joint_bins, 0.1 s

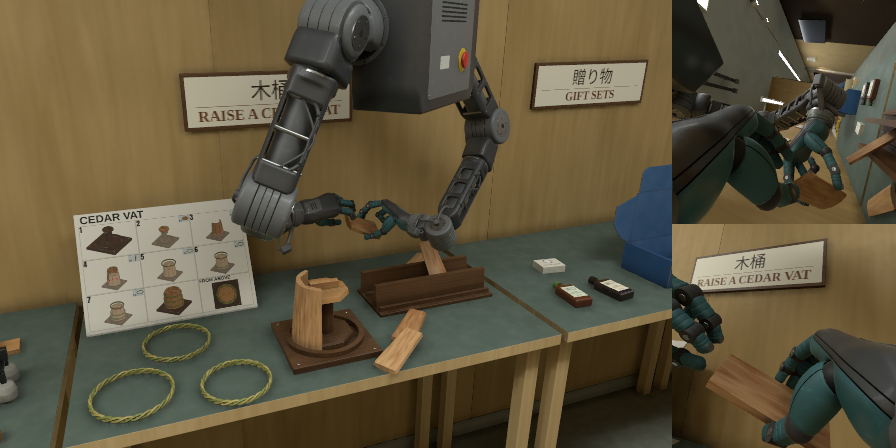R joints -23 37 -71 95 -104 -93 153, 188 -162 193, 85 14 -51, 51 -45 73, 47, tips 15 9 124, 24 70 125, 6 71 125, -10 43 56. L joints 9 29 -60 91 119 -69 -151, 200 -66 235, -8 -89 -46, 78 23 -58, 26, tips 14 -26 124, 24 -67 125, 6 -67 125, -10 -40 66. Torso joints 746. Base. Camera -464 1096 692, 48 -81 -33, -86 -51 -1

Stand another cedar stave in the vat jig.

128 128 128 128 128 128 128 85 128 128 128 128 128 128 128 128 128 128 128 128 128 128 128 128 128 128 128 69 128 128 128 128 128 128 128 128 128 128 128 128 128 128 128 128
